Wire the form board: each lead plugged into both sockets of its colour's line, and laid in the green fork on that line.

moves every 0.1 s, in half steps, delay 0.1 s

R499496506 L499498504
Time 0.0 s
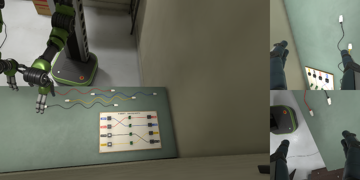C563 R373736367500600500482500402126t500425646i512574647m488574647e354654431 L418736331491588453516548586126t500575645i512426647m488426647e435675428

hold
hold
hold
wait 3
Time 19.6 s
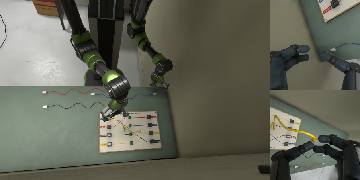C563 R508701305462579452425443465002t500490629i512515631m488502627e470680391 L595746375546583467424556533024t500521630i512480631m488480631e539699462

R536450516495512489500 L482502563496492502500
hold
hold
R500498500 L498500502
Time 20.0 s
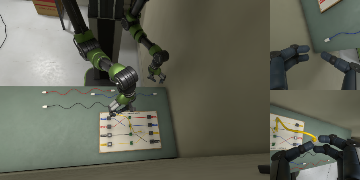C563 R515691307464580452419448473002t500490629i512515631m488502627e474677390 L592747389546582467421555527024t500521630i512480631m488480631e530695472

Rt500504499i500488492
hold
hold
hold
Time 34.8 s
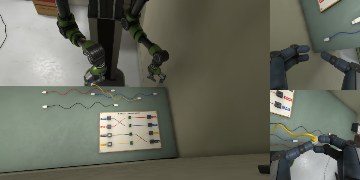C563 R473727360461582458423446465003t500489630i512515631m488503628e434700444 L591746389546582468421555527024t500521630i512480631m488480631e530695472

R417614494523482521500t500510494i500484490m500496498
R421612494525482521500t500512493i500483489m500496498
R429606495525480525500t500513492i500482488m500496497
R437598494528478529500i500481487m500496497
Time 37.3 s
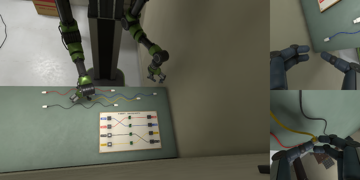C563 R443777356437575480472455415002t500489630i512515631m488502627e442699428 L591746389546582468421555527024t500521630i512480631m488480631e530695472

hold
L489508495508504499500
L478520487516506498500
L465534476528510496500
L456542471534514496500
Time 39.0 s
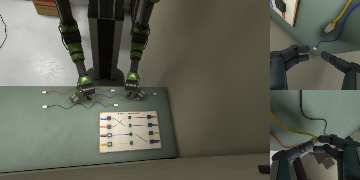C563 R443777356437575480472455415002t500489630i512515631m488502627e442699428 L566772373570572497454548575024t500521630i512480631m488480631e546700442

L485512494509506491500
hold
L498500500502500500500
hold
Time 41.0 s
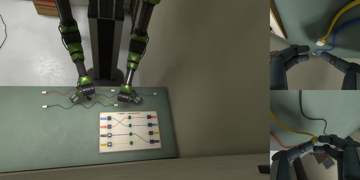C563 R443777356437575480472455415002t500489630i512515631m488502627e441699428 L564785370574567510461530587024t500521630i512480631m488480631e542696420

L500522502
L500516500
L501508494
L502504484
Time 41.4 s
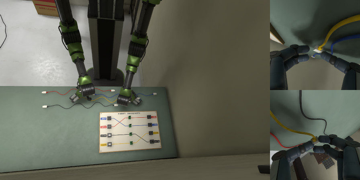C563 R443777357437575480472455415002t500489630i512515631m488502627e441699428 L564788369574567511461528588024t500521630i512480631m488480631e541694415

L503500477
L503500475
hold
L499500496
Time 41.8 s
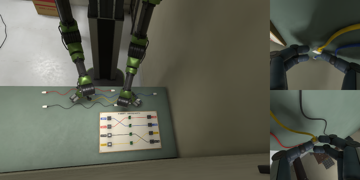C563 R443777356437575480472455415002t500489630i512515631m488502627e441699428 L565789366574567511461528588024t500521630i512480631m488480631e541692411

L499502508
L498502512
L498502512t500501500
hold
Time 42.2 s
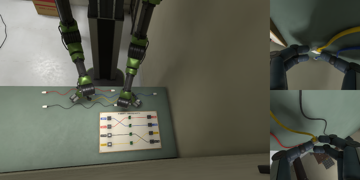C563 R443777356437575480472455415002t500489630i512515631m488502627e441699428 L565789366574567511461528588023t500520629i512480631m488480631e541692410

Rt500506497i500487493
Lt500503502
hold
Lt500504502
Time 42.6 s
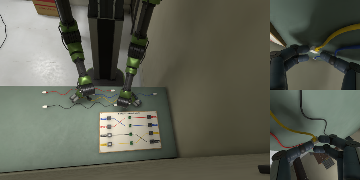C563 R443777356437575480472455415002t500489630i512515631m488502627e441699428 L564789367574567511461528588022t500519629i512480631m488480631e541692411

L501500504500508500500t500497501i500505500m500505500
L501500504500522500500t500496501
L501500504500526500500i500505500m500505500
L502500502500522500500t500495501i500505500m500506500
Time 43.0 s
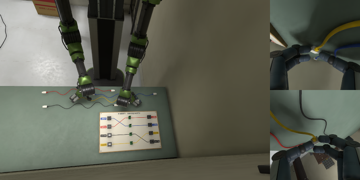C563 R442777356437575480472455415002t500489630i512515631m488502627e441699428 L564789367574567505468528591014t500516629i512484631m488484631e541694415

Lt500495500i500505500m500506500
L500502502t500497500i500503500m500506500
L500502502t500501499i500500499m500506499
Li500500499m500506499
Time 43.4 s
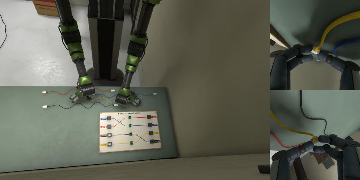C563 R442777357437575480472455415002t500489630i512515631m488502627e441699428 L564789367574567502473528592008t500513630i512486631m488490631e541695417

Lt500498499i500502499m500500499
Lt500495498i500503499m500500499
L498502502i500504499m500500499
hold
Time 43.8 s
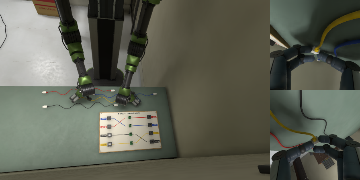C563 R443777356437575480472455415002t500489630i512515631m488502627e442699428 L565790367574567502473528592007t500513629i512485630m488493630e541695417

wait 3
L500502500
L500500500
L500496500
L498488502
L498476502498500498500
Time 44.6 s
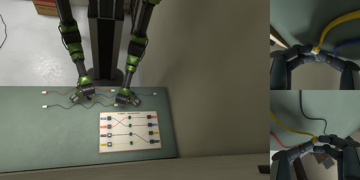C563 R443777356437575480472455415002t500489630i512515631m488502627e442699428 L565789367574567502473528592006t500512629i512485631m488493629e541695417

L496464502t500499500m500499500
L494460503496500499500
L494458503
L494458503496500499500
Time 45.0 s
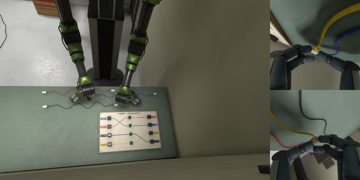C563 R443777356437575480472455415002t500489630i512515631m488502627e441699428 L564784367574567500473529592006t500512629i512485631m488493629e542697423

L496464502498500496500
hold
hold
hold
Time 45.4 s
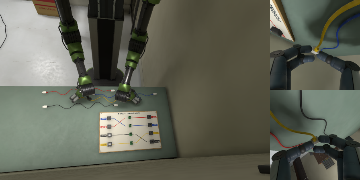C563 R443777356437575480472455415002t500489630i512515631m488502627e441699428 L563779367575566500474531591007t500512629i512485631m488493629e542697426

hold
R505490493498500498500 L509490493492502503500t500498499m500501500
R510480483498498496500 L524478483483502508500t500495497i500506497m500502499
R519462461495496495500 L548456468475502513500t500492496i500508496m500504498
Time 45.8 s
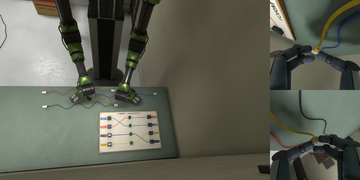C563 R443776355437575480472454416002t500489630i512515631m488502627e442699428 L564778366574567497474533591006t500512629i512485631m488493629e543698428

R527446446495494491500 L569440455472498518500m500504498
R536434433488492487500 L585426441470496520500i500509496
R539428427484492484500 L592420434470496520500i500511495m500502499
R539428423482492484500 L594418432472494520500t500492496i500512494m500503499
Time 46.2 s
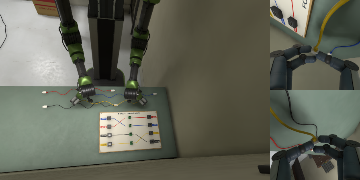C563 R448767346443578474472452417002t500489630i512515631m488502627e443699424 L576768357567573488468543584002t500510628i512485631m488497627e547699433

R540428420482492484500 L592418428472494520500t500491494i500514492m500504498
R544432414482494484500 L589422420476494519500t500489493i500515491m500504497
R549436407486496484500 L584428413478494517500t500493496i500513493m500501500
R556440398490500483500 L578436401480492517500t500496498i500511494m500498501
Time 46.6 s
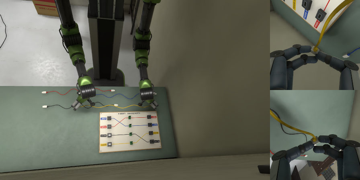C563 R454758334450579465471447420002t500489630i512515631m488502627e444698420 L588758346560578480461550578000t500509628i512485631m488500626e549698430

R559444392496504482500 L573442394482492516500
R562446387496506482500 L569446389482492516500
R562448385494506481500 L567448389480494515500
R562448385489506479500 L565448389480494515500
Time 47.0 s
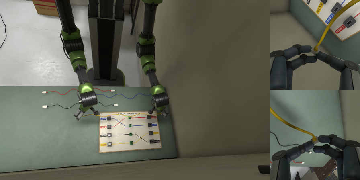C563 R465748314458583463464447423002t500489630i512515631m488502627e451691402 L601748327553581474452554570002t500510628i512485631m488498627e557693412

R562448387487506477500t500507496i500487492m500499500 L565448389478494515500
R562448387485508476500t500509494i500485491m500498499 L565446389478494517500i500512494
R561450390483508476500t500510493i500484490m500497498 L563448391478494517500t500493496i500513492m500502499
R555454396483508478500t500512493i500483490m500496498 L560452398480494515500t500491495i500514491m500503498
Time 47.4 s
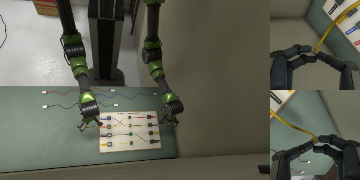C563 R475741296466585459454447429001t500490629i512515631m488501627e456682387 L612740308547582466445557561002t500510628i512485631m488498627e565684398

R551458407485506480500t500513492i500481488m500495497 L551458409483494512500t500490494i500516491m500504498
R541466426490506483500t500514491i500480487m500495497 L541464428487496510500t500488493i500517490m500504498
R529472446492504487500 L530470448489498507500t500487491i500518488m500505497
R516482470 L516480470493498505500
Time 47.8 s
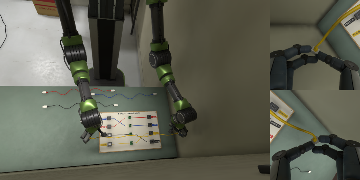C563 R483735282472585455447447434000t500491629i512515631m488499626e459674377 L619735295543582461440558555000t500510628i512485631m488500626e572673387

Rt500513492i500480488m500497498 L506488487t500489494i500517490m500502499
Rt500509496i500483490m500499500 Lt500493498i500514492m500499501
R498498500498500498500t500505498i500486492m500502501 Lt500496499i500513493m500498502
R496498502m500502501 Lm500498501
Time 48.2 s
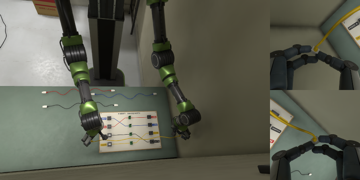C563 R484734280474585454446447435000t500490629i512515631m488500627e460672376 L620734293542581460439558554001t500510629i512485631m488500627e574671386

Lt500495498
hold
hold
hold
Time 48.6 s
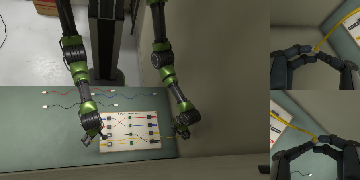C563 R484734280474584453445447435001t500490630i512515631m488501627e460673376 L620734293542581460439558554002t500511630i512485631m488499627e574671386

hold
L497496504
R497498504
L496496502
L496496502
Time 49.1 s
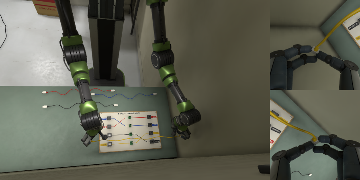C563 R484734280474584453445447435001t500490630i512515631m488501627e460673376 L620734293542581460439558554002t500511630i512485631m488499627e573672386

R496498502
hold
hold
R496500502 L496500502
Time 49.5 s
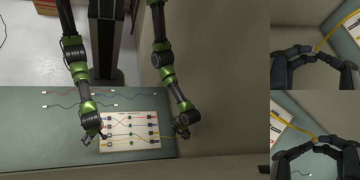C563 R484734280474584453445447435001t500490630i512515631m488501627e459673376 L620733293542581460439558554002t500511630i512485631m488499627e573672386

R496508502e501504492 L496508502e501504494
R496520502e501516494 L498520502e501518494
R498536502e501534494 L498536502e503534494
R498550502e501544494 L498550502e503544494
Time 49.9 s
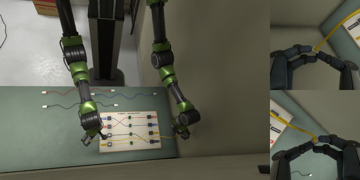C563 R484736280474584453445447435001t500490630i512515631m488501627e459676376 L620736293542581460439558554002t500511630i512486631m488499627e573674386

R498564502e501548492 L498564502e503548494
R498564502e501548494 L498562502e503550494
R498560502e501550494 L499558504e501550496
R496554502e501550494 L499552504e501550496
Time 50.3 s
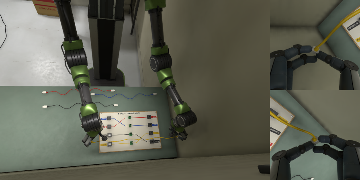C563 R484746280474584453445447435001t500490630i512515631m488501627e460684376 L620746293542581460439558554002t500511630i512486631m488499627e573683386

R497554504e501550494 L497554504e501550496
R497552504e501548494 L496552502e501548494
R498554502e501548494 L496554502e501548494
R498552502e501548494 L498550502e501548494
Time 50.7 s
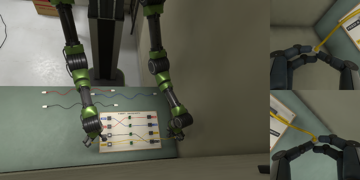C563 R484755280474584453445447435001t500490630i512515631m488501627e459693376 L620754293542581460439558554002t500511630i512485631m488499627e573691386

R498554502e501548494 L498550502e503548494
R498550502e501548494 L498548502e503548496
R496550502e501548494 L498548502e501548494
R496552502e501548494 L498550502e501550496
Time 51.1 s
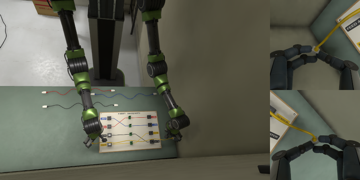C563 R484762280474584453445447435001t500490630i512515631m488501627e460699376 L620762293542581460439558554002t500511630i512485631m488499627e573698386

R496552502e501550494 L498552502e501550496
R498554502e501550494 L498554502e501550496
R498552502e501550494 L496552502e501550496
R498550502e501550494 L496548502e501550496
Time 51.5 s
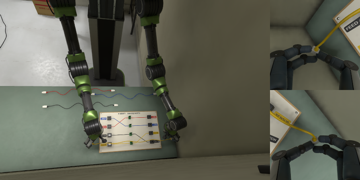C563 R484772280474584453445447435001t500490630i512515631m488501627e460710376 L620772293542581460439558554002t500511630i512485631m488499627e574709386

R498542502e501550496 L496540502e501552496
R498528502e501540496 L498528502e501540496
hold
hold
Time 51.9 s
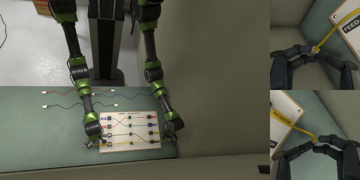C563 R484779280474584453445447435001t500490630i512515631m488501627e460718376 L620778293542581460439558554002t500511630i512485631m488499627e573716386

hold
R497500504
hold
hold
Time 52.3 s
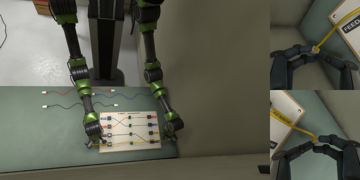C563 R484779280474584453445447435001t500490630i512515631m488501627e459718376 L620778293542581460439558554002t500511630i512485631m488499627e573717386

hold
R494514501 L501514504
R492530501502500500500 L505532505500500502500
R492544501 L505546505
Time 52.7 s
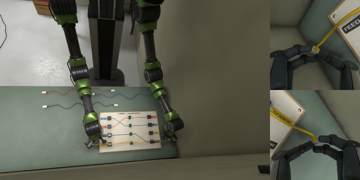C563 R484780280474584453445447435001t500490630i512515631m488501627e459718376 L620779293542581460439558554002t500511630i512485631m488499627e573716386

R494546503 L502546504
R496534502 L500532502
R499518504498500498500 L498516502
R509502505495504495500 L497500504496498502500
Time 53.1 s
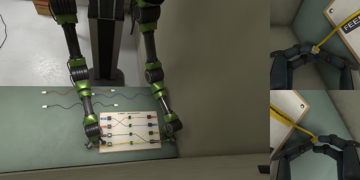C563 R483787280474585454445448435001t500490630i512515631m488501627e459717375 L621787293541582460438557554002t500511630i512485631m488499627e575715384

R521494507495508493500 L495492505493492505500
R537488507492514487500 L493490505489488511500
R549484508490516485500 L492490503486484514500
R556482509488518481500 L494494503484482518500
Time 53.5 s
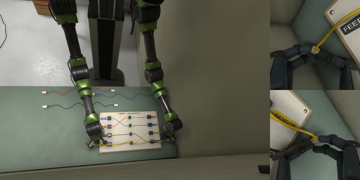C563 R488786281476584452439449440001t500490630i512515631m488501627e460718377 L620786293540582458433557548002t500511630i512485631m488499627e575717386

R558480509487520479500 L493496505482480518500
R552482510487522477500 L489496505482478518500
R545486508485524478500 L481494508480476521500
R537488507483526476500 L469492512478474521500
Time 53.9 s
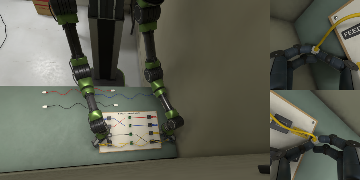C563 R497783281479584449427452451001t500490630i512515631m488501627e462721381 L619786294536582455423553534002t500511630i512485631m488499627e575720390

R529490506483528476500 L464486517475470523500
R523490505481530474500 L456484520473470524500
R521490505482530472500 L454482520473470526500
R519490504482530470500 L454482520475472527500t500493496i500514491m500501499
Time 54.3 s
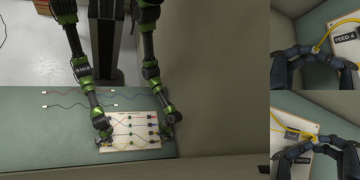C563 R501782282481581445416458466001t500490630i512515631m488501627e461724385 L614784295534580451413547516002t500511630i512485631m488499627e572726397

R519490504482530470500 L454482520475472529500
R519490504482530468500 L452482518475472529500t500494497
R519492504482530470500 L450484518475472529500
R521492503482532472500 L450484518475472527500
